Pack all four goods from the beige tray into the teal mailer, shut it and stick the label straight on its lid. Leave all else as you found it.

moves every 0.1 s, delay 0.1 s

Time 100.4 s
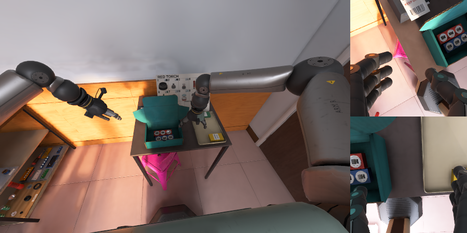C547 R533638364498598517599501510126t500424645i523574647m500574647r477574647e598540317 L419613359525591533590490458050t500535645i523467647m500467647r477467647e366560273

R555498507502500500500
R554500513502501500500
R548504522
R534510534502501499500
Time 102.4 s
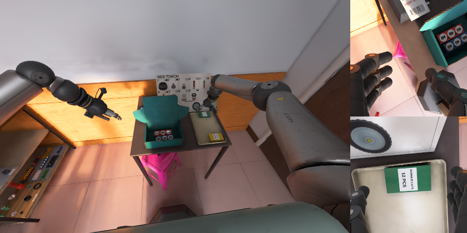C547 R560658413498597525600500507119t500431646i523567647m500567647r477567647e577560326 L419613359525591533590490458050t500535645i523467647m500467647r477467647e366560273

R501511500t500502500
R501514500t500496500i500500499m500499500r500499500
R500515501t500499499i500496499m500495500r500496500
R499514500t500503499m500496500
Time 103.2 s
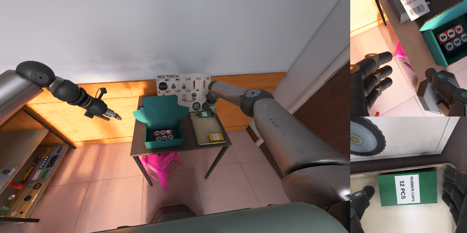C547 R560666414498597525600500507107t500437645i523561646m500561647r477562647e570567326 L419613359525591533590490458050t500535645i523467647m500467647r477467647e366560273

hold
Rt500509501i500495501m500495501r500493501
Rt500508500i500495500m500495500r500493501
Rr500492501
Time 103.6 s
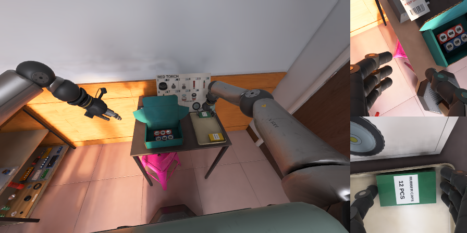C547 R560666414499597525600499507094t500444647i523555648m500556648r477560647e570567326 L419613359525591533590490458050t500535645i523467647m500467647r477467647e366560273

Rt500505500i500496500m500496500r500492501
Rt500505500i500496500m500496500r500490501
R499498497t500506500i500495500m500495500
R499485497i500495500m500495500r500490501
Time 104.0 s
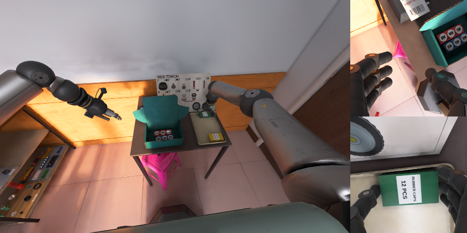C547 R560666414499597525600499507087t500448647i523552647m500553647r477557647e570567326 L419613359525591533590490458050t500535645i523467647m500467647r477467647e366560273

R501472494t500507499i500494500m500493500r500494500
R504465481t500508499i500494500m500493500r500497500
R506466465500499500500t500509500m500492500
R508471455t500510500m500492500r500496500
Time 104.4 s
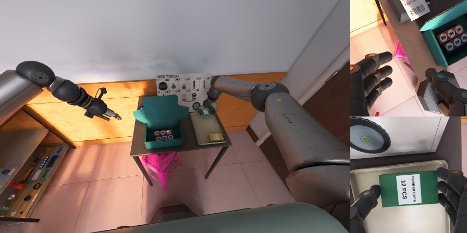C547 R561655409498597525600500507085t500449646i523548647m500552647r477552647e587554323 L419613359525591533590490458050t500535645i523467647m500467647r477467647e366560272

R507477451m500491500r500495500
R506480450500499500500m500490500e544491477
R504481450t500511500i500497500r500494500
R496482450
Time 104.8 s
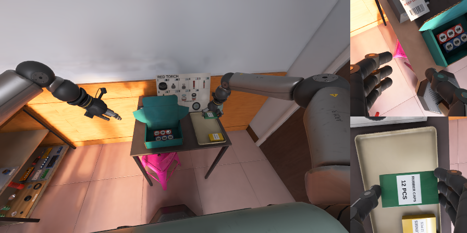C547 R563646389498597526600499508085t500449646i523546647m500551647r477552647e607549312 L419614359525591533590490458050t500535645i523467647m500467647r477467647e365561273

R484484453499499500500
R469489463t500509500i500499500r500495500
R457495474499499500500t500507500i500501500m500493500r500496500
R449499484t500506500r500497500e469496521
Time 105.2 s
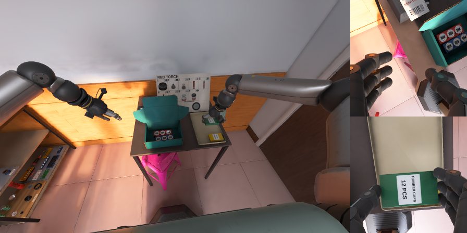C547 R554641372498597525600500509084t500449646i523545647m500551647r477551647e609546311 L419614359525591533590490458050t500535645i523467647m500467647r477467647e365561273

R447502490t500504500i500502500m500494500e462493523
R448503492499499500500m500495500r500497500e460497522
R447502491t500503500r500498500e457501521
R448501492m500493500e455502519
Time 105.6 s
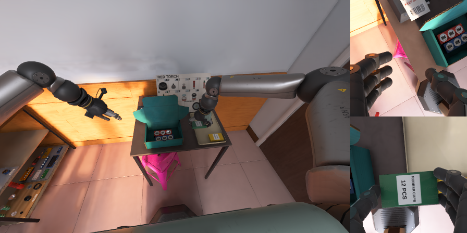C547 R531641367498597524599500510085t500448646i523546647m500551647r477552647e592545320 L419614359525591533590490458050t500535645i523467647m500467647r477467647e366560273

R448503492t500504500
R447503492501499501500t500505500
R448503492
R449502493500499500500
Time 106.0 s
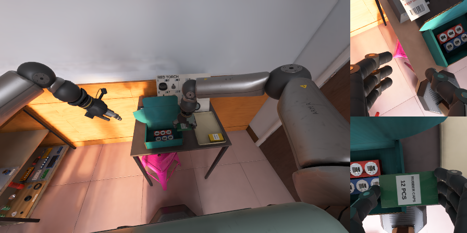C547 R508643364497597525599500511086t500448645i523546647m500551647r477552646e573547327 L419614359525591533590490458050t500535645i523467647m500467647r477467647e366561273

R449502493t500506500i500499500
R450502492r500497500
R456502493t500507500
R475500496t500506500
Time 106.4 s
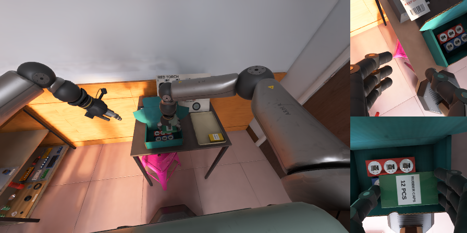C547 R486645362498597524599499512085t500448645i523546647m500551647r477551646e553549328 L419614359525591533590490458050t500535645i523467647m500467647r477467647e366561273

Rt500505500r500498500
Rm500494500
R503499499t500504500i500501500
R501499499m500495500
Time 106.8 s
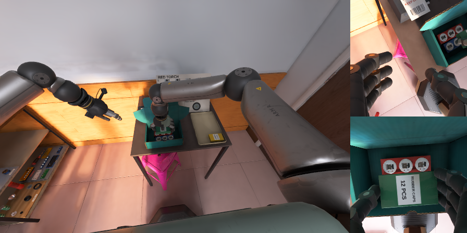C547 R482645361497597524599500512085t500448645i523546647m500551647r477551646e551549328 L419614359525591533590490458050t500535645i523467647m500467647r477467647e366561273

hold
R500499499t500504500
R500499499
hold
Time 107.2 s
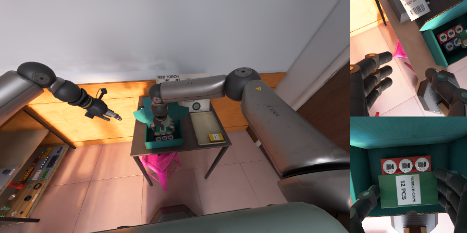C547 R482645361497597524599500512086t500447645i523547647m500551647r477551646e551549328 L419614359525591533590490458050t500535645i523467647m500467647r477467647e366561273

Rt500505500i500499500
hold
hold
R502512498
R502525498
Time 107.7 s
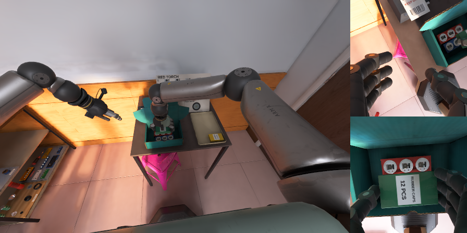C547 R481645361497597524599500512086t500447645i523547647m500551647r477551646e551551328 L419614359525591533590490458050t500535645i523467647m500467647r477467647e366561273

R502531498
R501530499
R501524499
R501516499
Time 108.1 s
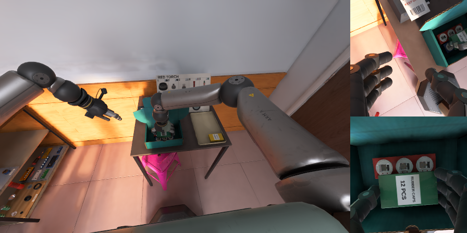C547 R482658361498597524599500512086t500447645i523547647m500551647r477551646e549558328 L419614359525591533590490458050t500535645i523467647m500467647r477467647e366561273

R501507498
hold
R501500499
hold
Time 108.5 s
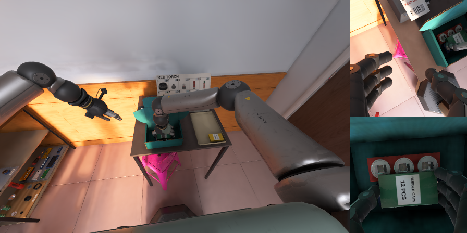C547 R482661361498597525599500512086t500447645i523547647m500551647r477551646e549559328 L419614359525591533590490458050t500535645i523467647m500467647r477467647e366561273

Rt500503500i500501500m500496500r500499500
Rt500501500i500500501m500499500
R501500499t500499500i500501500m500501500r500501500
hold
Rt500499500i500501500m500501500r500501500
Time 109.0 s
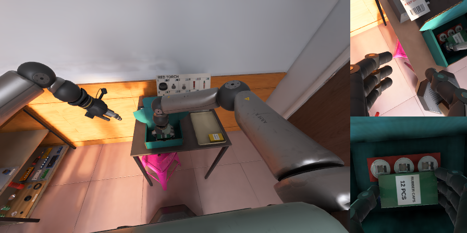C547 R482662361498597525599499512088t500446645i523548647m500552647r477552646e548559328 L419614359525591533590490458050t500535645i523467647m500467647r477467647e366561273

R501499499t500499500i500501500m500501500r500502500
R501496499t500497500i500504500m500503500r500504500
R501484500t500493500i500510500m500507500r500506500
R502470500t500492500i500513500m500508500r500507500
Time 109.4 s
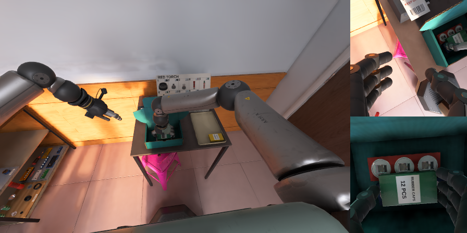C547 R482659361498597524599500512093t500444645i523551647m500555647r477555646e549558328 L419614359525591533590490458050t500535645i523467647m500467647r477467647e366561273

R504456499t500494500i500509500r500505500
R510453498t500497500m500502500
R527466500499500500500
R545482500498500500500
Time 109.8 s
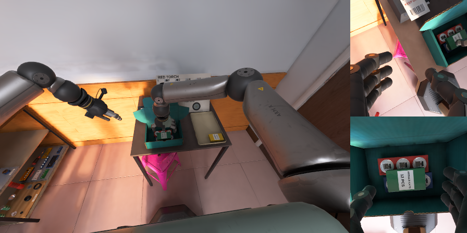C547 R487642361497597524599500512104t500439645i523560647m500560647r477560646e557548328 L419614359525591533590490458050t500535645i523467647m500467647r477467647e366561273

R556494500497500500500e548492497
R557498500497500500500
R556499499
R556499499498500499500
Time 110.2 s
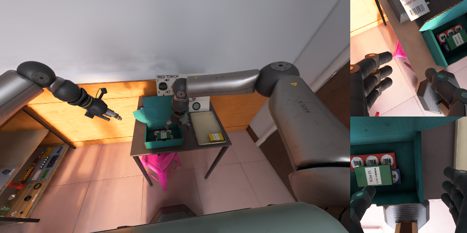C547 R510640361497598521599500512104t500438645i523560647m500560647r477560646e578545325 L419614359525591533590490458050t500535645i523467647m500467647r477467647e366561273

R556499499498501499500
R556499499497501500500
R556499499
R556500500498500500500
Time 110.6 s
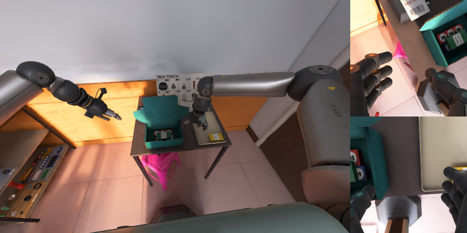C547 R534640361498598518599501511104t500438645i523560647m500560647r477560646e599545317 L419614359525591533590490458050t500535645i523467647m500467647r477467647e366561273

R554503500497500499500e534501480
R553508500497501499500e528500481
R550516500496501499500
R545525500495501499500
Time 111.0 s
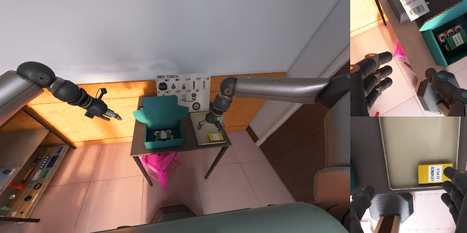C547 R557644361498599513599500510104t500438645i523560647m500560647r477560646e612546308 L419614359525591533590490458050t500535645i523467647m500467647r477467647e365561273

R534532501495501500500
R524534501495501500500
R512522500
R503506499
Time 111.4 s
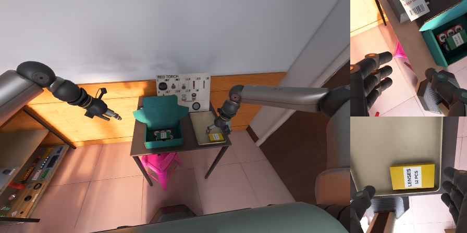C547 R568657361498600506600501509104t500438645i523560647m500560647r477560646e614552307 L419614359525591533590490458050t500535645i523467647m500467647r477467647e365561273

hold
hold
R499510500499500499500
R499521501
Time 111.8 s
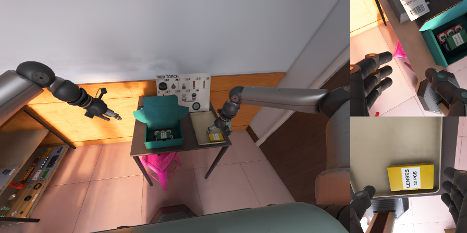C547 R568658362499600506600500509104t500438645i523560647m500560647r477560646e613552308 L419613359525591533590490458050t500535645i523467647m500467647r477467647e365561273

R499520500499500500500
R499511500
R498505499
R497502498
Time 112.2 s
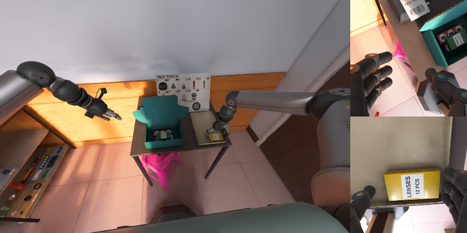C547 R567664362499600505600500509104t500438645i523560647m500560647r477560646e611555309 L419614359525591533590490458050t500535645i523467647m500467647r477467647e365561273

R494500497
R492499498
R492500499
R494500499
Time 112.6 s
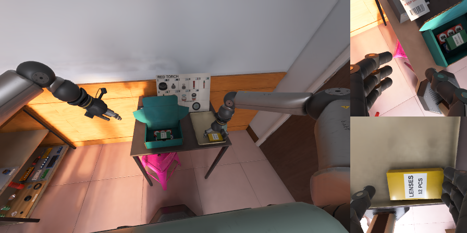C547 R564665361499600505600500509104t500438645i523560647m500560647r477560646e610556311 L419614359525591533590490458050t500535645i523467647m500467647r477467647e365561273

R499500498
R502500499
R503500499
hold
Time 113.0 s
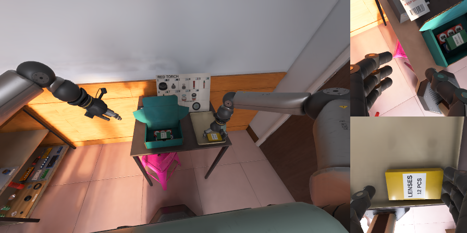C547 R564665361499600505600500509104t500438645i523560647m500560647r477560646e610556311 L419614359525591533590490458050t500535645i523467647m500467647r477467647e365561273

hold
hold
R501500499505501500500
R503501498509502501500
R502503497511503501500
